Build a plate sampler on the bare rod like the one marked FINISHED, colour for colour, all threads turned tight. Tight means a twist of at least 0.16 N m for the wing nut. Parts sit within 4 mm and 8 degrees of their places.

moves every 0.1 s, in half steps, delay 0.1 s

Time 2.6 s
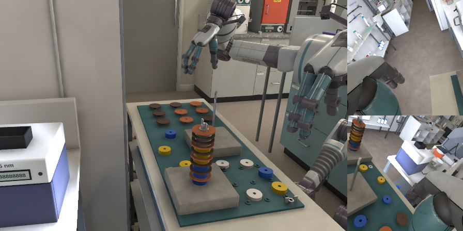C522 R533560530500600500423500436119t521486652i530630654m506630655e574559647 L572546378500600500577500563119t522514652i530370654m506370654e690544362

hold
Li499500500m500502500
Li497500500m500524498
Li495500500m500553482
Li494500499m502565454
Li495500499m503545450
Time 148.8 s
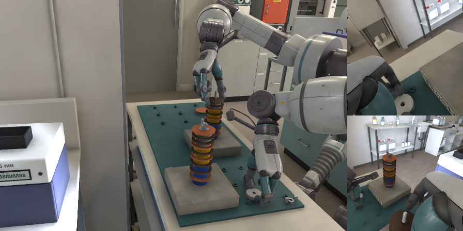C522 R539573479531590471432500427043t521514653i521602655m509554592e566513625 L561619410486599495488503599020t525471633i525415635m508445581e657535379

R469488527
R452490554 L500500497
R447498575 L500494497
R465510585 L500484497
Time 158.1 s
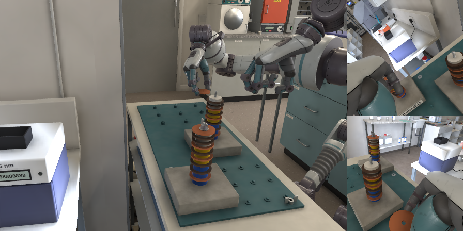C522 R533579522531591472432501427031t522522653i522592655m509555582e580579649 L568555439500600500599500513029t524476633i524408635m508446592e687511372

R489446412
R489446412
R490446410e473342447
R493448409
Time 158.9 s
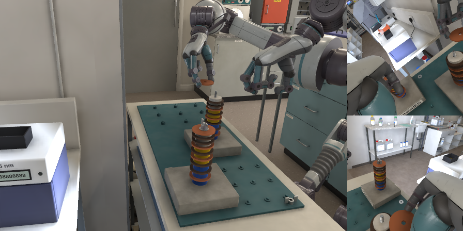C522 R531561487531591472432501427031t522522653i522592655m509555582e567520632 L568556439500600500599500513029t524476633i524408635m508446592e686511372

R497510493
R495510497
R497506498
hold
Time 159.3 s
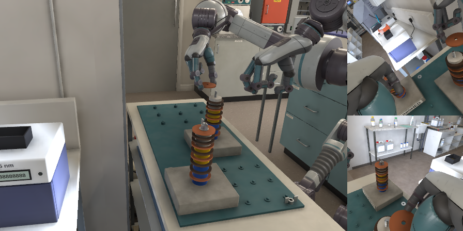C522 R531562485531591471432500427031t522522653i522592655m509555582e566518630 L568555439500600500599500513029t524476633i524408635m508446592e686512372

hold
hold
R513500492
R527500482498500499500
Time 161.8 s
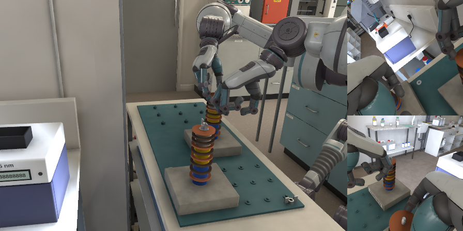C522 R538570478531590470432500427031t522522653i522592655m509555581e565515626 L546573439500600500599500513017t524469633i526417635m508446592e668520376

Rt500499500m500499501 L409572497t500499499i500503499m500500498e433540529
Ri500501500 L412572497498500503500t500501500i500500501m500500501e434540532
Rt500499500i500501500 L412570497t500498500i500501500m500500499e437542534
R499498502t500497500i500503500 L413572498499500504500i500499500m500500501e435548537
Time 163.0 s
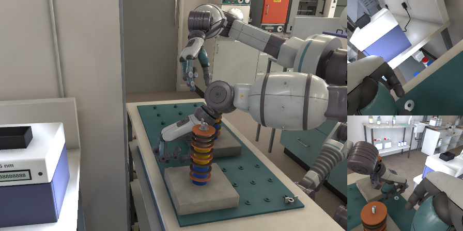C522 R527565495527593474431499427043t521514653i522601655m508554592e569527636 L507612439497600500599503512014t524466633i526418635m508446593e639544392

R496464600527500528500
R494466599528500527500
R496472583526500523500
R498478562521500519500
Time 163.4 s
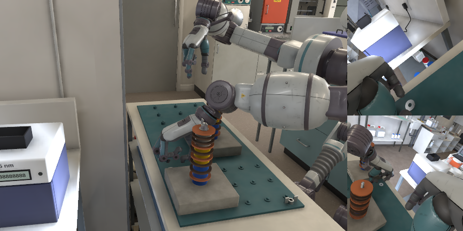C522 R525558517507599492431499427043t521514653i522601655m508554592e573541645 L507612439496600500599504512014t524466633i526418635m508446593e639544392

R500486534
R500494514507500505500
hold
hold
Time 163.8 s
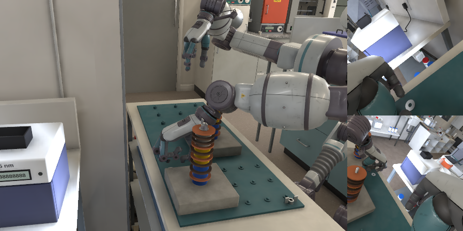C522 R525556524500600499432499427043t521514653i522601655m508554592e573544645 L507612439496600500599504512014t524466633i526418635m508446593e639544392

L488520499
L478536500
L483540500
L492526501
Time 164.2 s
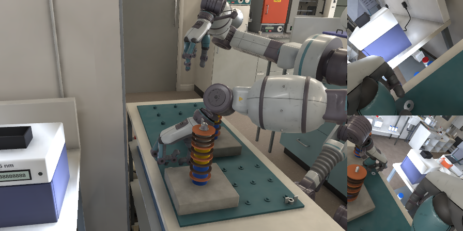C522 R525556524500600500432500427043t521514653i522601655m508554592e573543645 L504616438497600500599503512014t524466633i526418635m508446593e637548394

L500512500
hold
hold
hold
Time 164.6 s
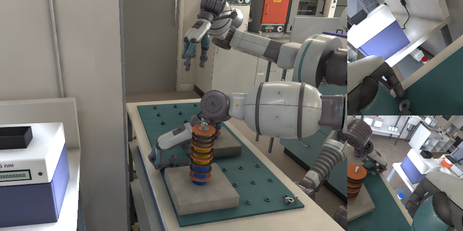C522 R525556524500600500432500427043t521514653i522601655m508554592e573543645 L504619438497600500599503512014t524466633i526418635m508446593e636549394

L498502499
L500504500
L500504500
L500504500
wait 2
Lt500497500i500503500
Lt500495500i500505500
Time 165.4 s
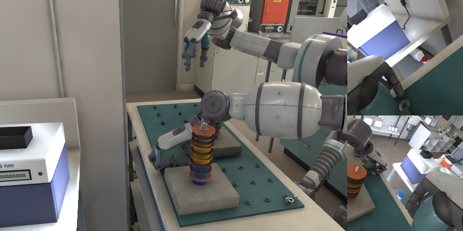C522 R525556524500600500432500427043t521514653i522601655m508554592e573543645 L504619438497600500599503512014t524466633i526418635m508446593e636549394

hold
Li500505500
Li500504500
Li500504500
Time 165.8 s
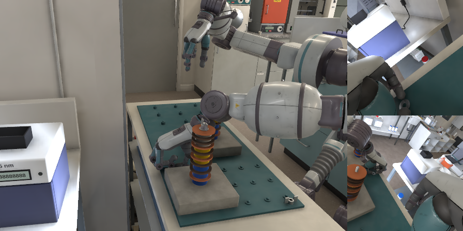C522 R525556524500600500432500427043t521514653i522601655m508554592e573543645 L504619438496600500599504512008t524462633i526422635m508446593e636549394

Lt500498500i501504500
Lt500501500i500501500
Lt500499499i500502499m500500498
Lt500498499m500501496
L500502500t501496499i501504499e499494502
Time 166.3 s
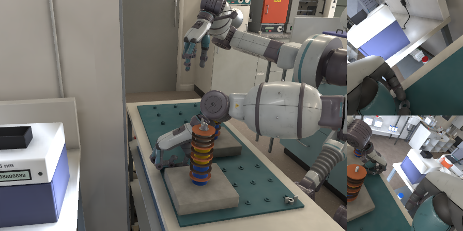C522 R525556524500600500432500427043t521514653i522601655m508554592e573543645 L504619438496600500599504512006t524462633i527425635m508446591e636549394

L502496501m500500496e499490502
L500490500m500500496
L500486500t500496499m500500496
L500482500m500500496
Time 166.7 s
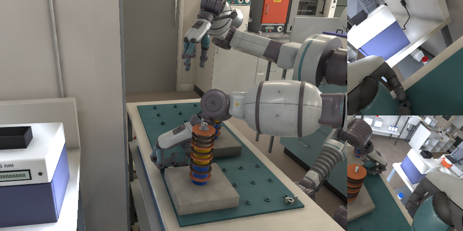C522 R525556524500600500432500427043t521514653i522601655m508554592e573543645 L504618438497600500599503512006t524462633i527425636m509446586e636548394

L500480500
L500476500m500499497
L500472500
L508460506e507472497
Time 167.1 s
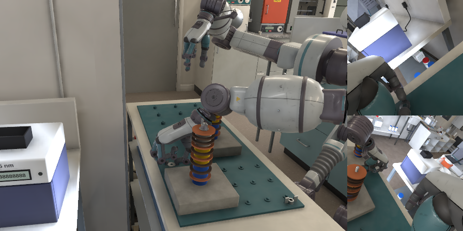C522 R525556524500600500432500427043t521514653i522601655m508554592e573543645 L504613438496600500599504512006t524462633i527425636m509446582e637546394

L520442514e512460494
L535426527e520450489
L553422539e529448483
L563420546e531444483
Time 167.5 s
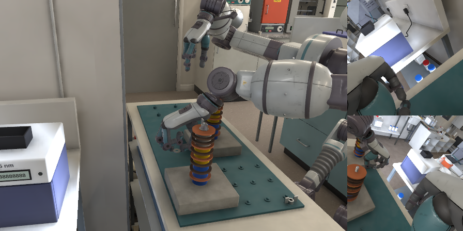C522 R525556524500600500432500427043t521514653i522601655m508554592e573543645 L509601442496600500599504512006t524462633i527425636m509445581e639539393

L568422550e533448484
L568422550e534446487
L568420550e529442493
L567422551e527444497
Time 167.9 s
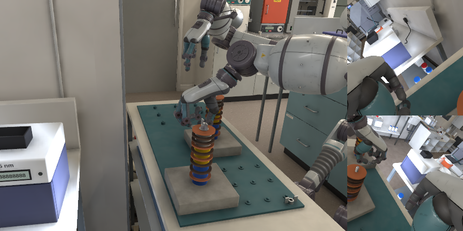C522 R525556524500600500432500427043t521514653i522601655m508554592e573543645 L522585452496600499599504512006t524462633i527425636m509445581e646528389

L567420551e529446496
L567426551e526448501
L565424550e525450503
L551436556e514452512
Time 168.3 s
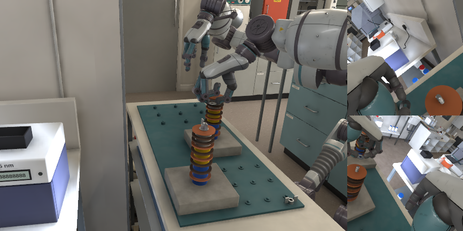C522 R525556524500600500432500427043t521514653i522601655m508554592e573543645 L536570462496600499599504512006t524462633i527425636m509445581e652517388

L529462559
L507490549
L494506523
L490510500
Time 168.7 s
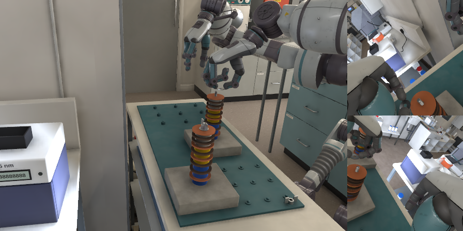C522 R525556524500600500432500427043t521514653i522601655m508554592e573543645 L542563472496600499599504512006t524462633i527425636m509445581e652510392

L493512493
L496508495t500497499i500502499m500499500
Li500502500
Lt500499501i500501501m500500512
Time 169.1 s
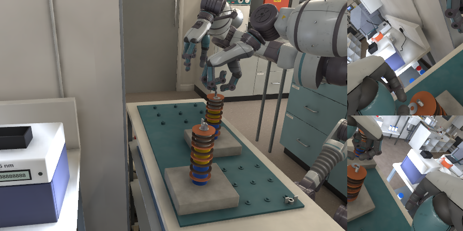C522 R525556524500600500432500427043t521514653i522601655m508554592e573543645 L540565471497600499599503512000t524457632i527429634m509445581e651512392

Lt500497501i500503501m500501512
Lt500496501i500504501
Lt500496501i500504501
L501500498502500501500t500496500
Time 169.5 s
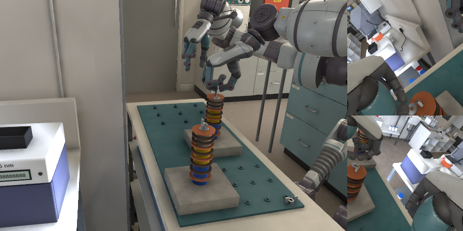C522 R525556524500600500432500427043t521514653i522601655m508554592e573543645 L540565471497600499599503512000t524454633i527433635m509446593e651512392

Lt500496500i500502500
L500500500t500500499i500502499
Lt500499499i501503498m500500498
L507498493
L524492473t500504500i499495500m500500499
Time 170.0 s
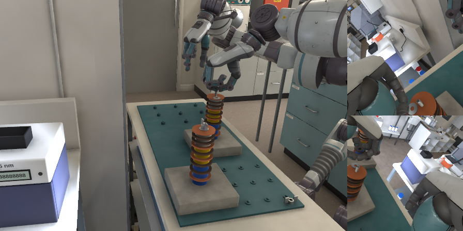C522 R525556524500600500432500427043t521514653i522601655m508554592e573543645 L540565471496600500599504512000t524452633i528435636m509446592e651512391

L542486451501500498500t500511501i498486500m500500501
L556480434500500497500t500514501i498484500m500500502e565496455
L562478429500500497500t500510500e576492453
L563476427500500497500i499495500e581494454
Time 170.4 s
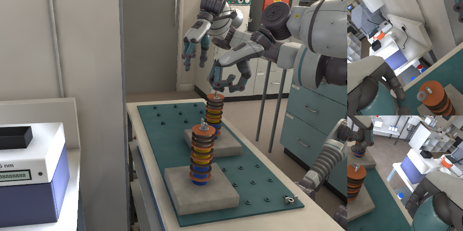C522 R525556524500600500432500427043t521514653i522601655m508554592e573543645 L548563463497600500599503512007t524462634i526422635m509446592e660512385

L565478428501500496500e580502456
L563480427501500496500e581506457
L558480431501500496500e573506466
L549484444e560506474
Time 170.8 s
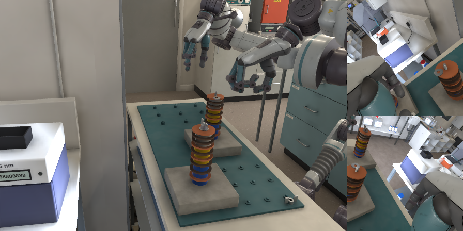C522 R525556524500600500432500427043t521514653i522601655m508554592e573543645 L560558448498600500599502512014t524466633i526418635m509446593e676512375

L535488461e544504482
L515494481500500497500
hold
hold
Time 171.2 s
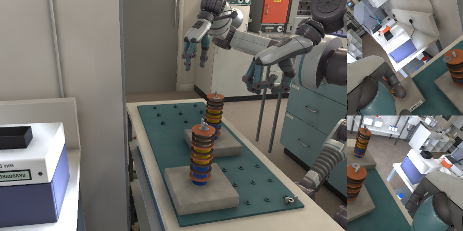C522 R525556524500600500432500427043t521514653i522601655m508554592e573543645 L568556439499600500599501512014t524466633i526418635m509446593e686513371

hold
L482504522499502502500
L463510542499504502500
L444516563499506502500e431496530
